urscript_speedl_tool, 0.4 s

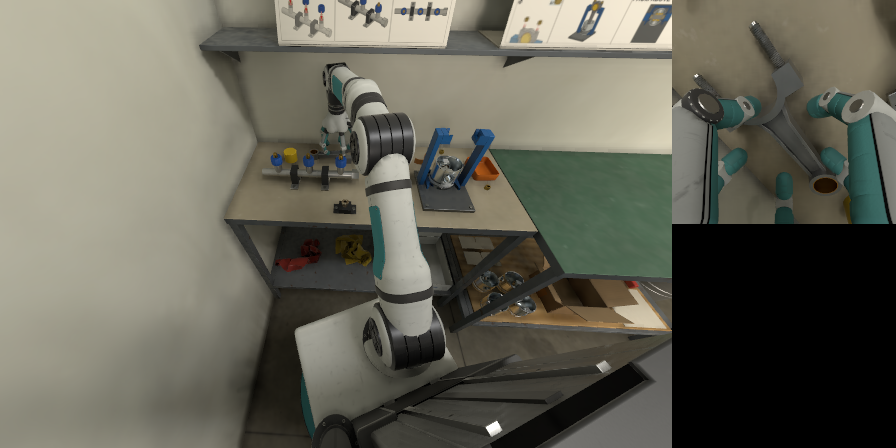R 5 520 779, 1 100 9, -100 1 -3, 76, tips 0 -46 147, 44 -14 147, 27 37 147, -27 37 147, -44 -14 147. Base. Camera 571, 0 80 61, 100 0 0

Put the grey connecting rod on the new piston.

speedl(in_tool([-0.002, 0.001, 0.003, -0.01, 0.00, 0.01]), a=5)
rq_move(133)
set_thumb([0.000, 0.000, 0.000])
set_index([0.000, 0.000, 0.000])
set_middle([0.000, 0.000, 0.000])
set_ring([0.000, 0.000, 0.000])
set_little([0.000, 0.000, 0.000])
set_base([0.000, 0.000, 0.000])
